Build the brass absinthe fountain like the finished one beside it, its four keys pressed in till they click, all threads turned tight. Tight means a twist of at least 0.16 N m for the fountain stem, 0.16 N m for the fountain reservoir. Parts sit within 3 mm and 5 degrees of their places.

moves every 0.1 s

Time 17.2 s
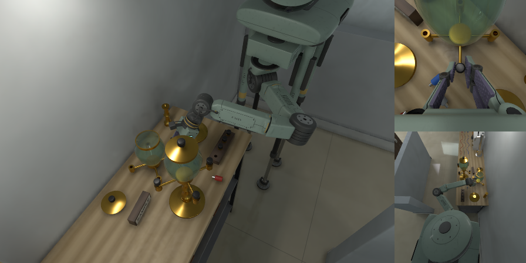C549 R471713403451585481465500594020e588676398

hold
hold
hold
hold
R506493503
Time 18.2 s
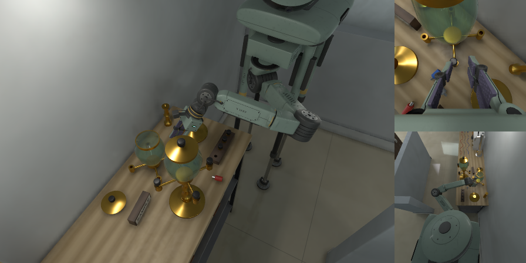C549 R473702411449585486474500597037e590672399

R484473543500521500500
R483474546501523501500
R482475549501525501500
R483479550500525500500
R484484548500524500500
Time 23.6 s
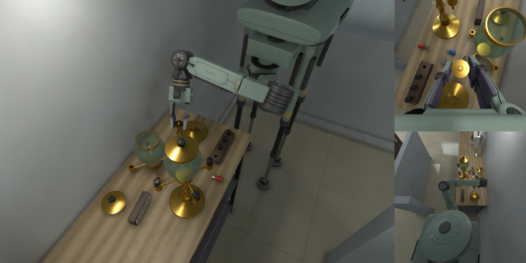C549 R477686414491584446401500517034e563646406

R507497517499503500500
R513496528498505500500
R517495536497506500500
R518494540497507500500
R519495541497507500500e498493505
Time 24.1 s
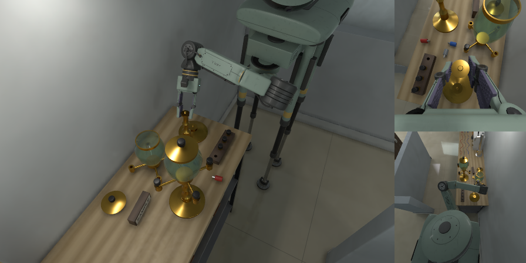C549 R484685430485581444403500526034e564642408

R516498534498506500500
R512501526499505500500
R507503516
R504505508499501500500
R501504503
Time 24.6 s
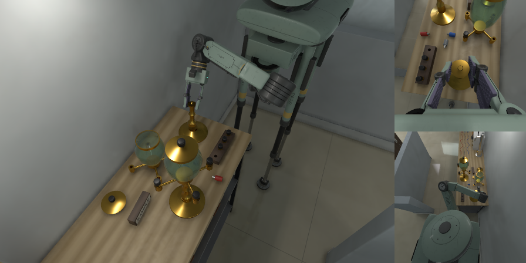C549 R490686442480580443406501533034e562640410

hold
hold
hold
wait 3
R500500500503500499500
R501501500505500499500
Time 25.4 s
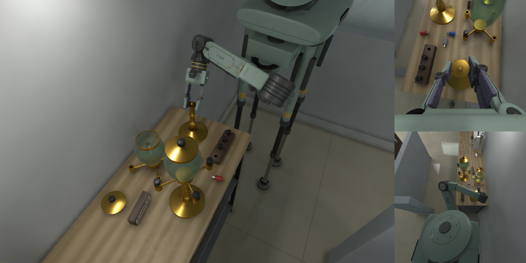C549 R490687442481581444406501533034e562641409

R501501500504500499500
R500501500503500499500
hold
hold
hold
hold
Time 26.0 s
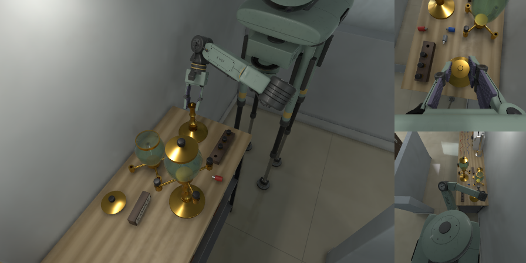C549 R490688442482584448406500533034e563642408

R500500501
R500501501
R500502500
R500502500
R500503500
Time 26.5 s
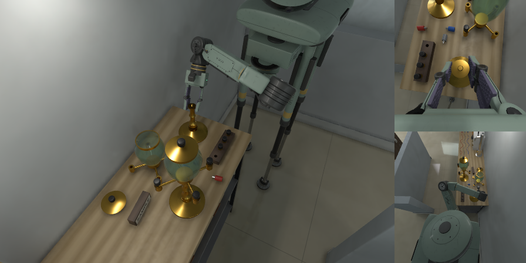C549 R490689442482584448406500533034e563643408

R500503501
R500503501
R501502500
R501502500
R500502500
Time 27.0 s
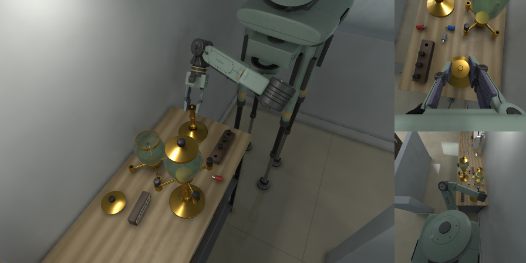C549 R490691442482584448406500533035e563643408

R500503501
R500499500
hold
hold
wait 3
R500499501500511500500
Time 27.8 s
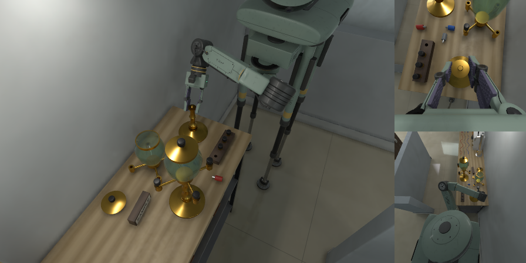C549 R490691442482584448406500533034e563643408

R500500501500523500500
R500500501501535500500
R500500500501546500500e545552479
R500500500501551500500e549558484
R500500500500553501500
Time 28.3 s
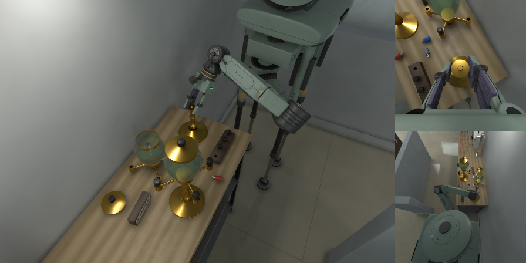C549 R490691441456584468442500581034e581665399

R500500500500554501500
R500500500500554500500
R500500500500553500500
R500500500500555500500e477544498
R500500501500555500500
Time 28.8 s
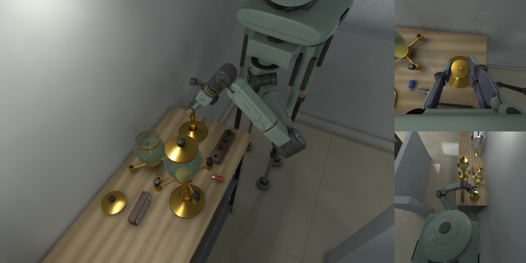C549 R490691441452584526548500588035e582697396

R499500501500554500500e477496497
R499500501499554500500e488466496
R500500501499553500500
R500500501499553500500e475446501
R499500500499554500500e478430505
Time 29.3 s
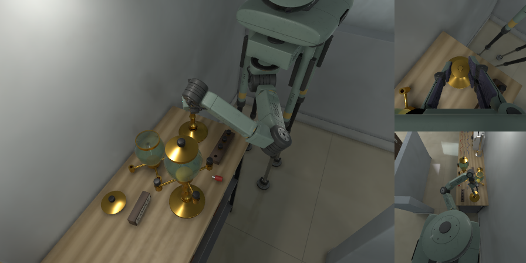C549 R490691441499583555600499504035e568684395

R499500500499553501500e468437511
R499500500499555501500e460443517
R499500500499553501500e463448521
R500500500499550501500e468442528
R500500500499540500500e478446529
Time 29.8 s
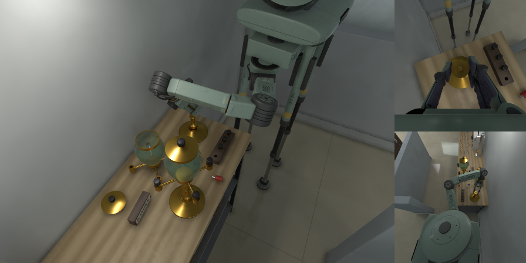C549 R490691441541583537566501424035e550653405

R500499500499528500500e486461524
R500499500499515500500
Re497493506
hold
hold
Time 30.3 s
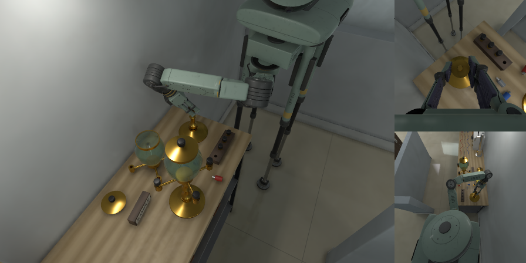C549 R490691442551583520535501406034e547643411

R500500500499491500511e504507494
R500500500499481500500
R500500500499470500500e521511488
R500501500499461500500e530518484
R500501499500455500500e540518484
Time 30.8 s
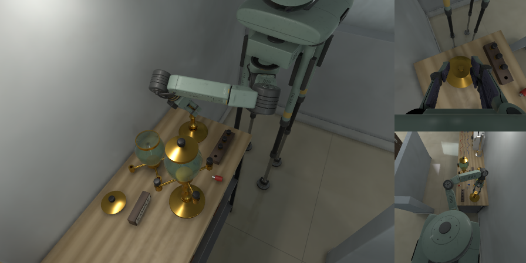C549 R489691442538584538571500429046e555649406

R500500499500452500500e547515487
R500499500500451500500e551517489
R501499500500451500500e553518493
R501500500500451500500e556510501
R500500500500452500500e554506506
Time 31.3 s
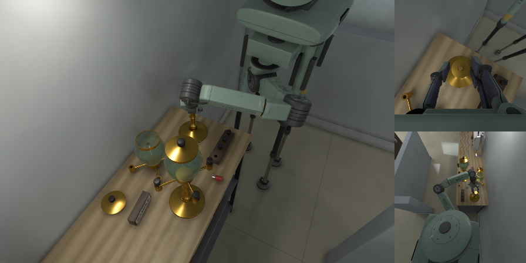C549 R490691441493584553599500512046e582656402

R500500500501453500500e552499512
R500500500501457500500e543498513
R500500500500466500500e531500510
R500500500500478500483e517505504
R500500499500497500500
